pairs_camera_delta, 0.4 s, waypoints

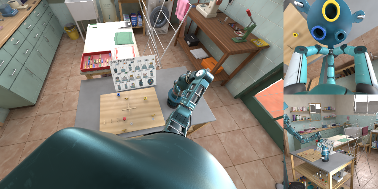R 268 -11 763, 0 54 84, 57 69 -44, 14, tips 0 -15 137, 14 8 136, -13 7 136. Base. Head 34 57. Camera 900, 0 -54 -84

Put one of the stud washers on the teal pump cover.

position x=+0 y=+5 z=+7 grip=-14 thumb thumb_x=+0 thumb_y=+3 thumb_z=-2 index index_x=-3 index_y=-3 index_z=-2 middle middle_x=+4 middle_y=-4 middle_z=-4 | base forward=+0 left=+0 turn_left=+0.0
